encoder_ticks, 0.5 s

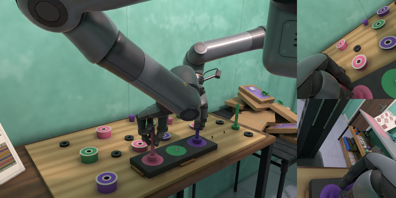R joints 47 52 -68 105 101 -71 -84, 414 -93 99, 0 0 -100, -71 70 0, 2, tips 17 37 123, 24 54 124, 6 57 124, -13 40 63. L joints 69 54 -117 126 9 -71 126, 429 96 98, 0 0 -100, -100 -10 0, 0, tips 17 -38 123, 24 -53 124, 6 -57 124, -13 -40 59. Torso joints 756. Camera -78 562 447, 72 -63 -31, -66 -75 0
2586,2635,1275,3240,3201,1242,1092,2,17,37,123,24,54,124,6,57,124,-13,40,63,2832,2664,711,3484,2154,1235,3479,0,17,-38,123,24,-53,124,6,-57,124,-13,-40,59,756

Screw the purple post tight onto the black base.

2373,2747,1358,3433,2853,1534,1710,0,20,62,111,23,42,119,6,44,117,-13,40,59,2920,2775,607,3418,1929,1714,3213,0,21,-67,109,23,-42,118,6,-43,116,-13,-41,57,756
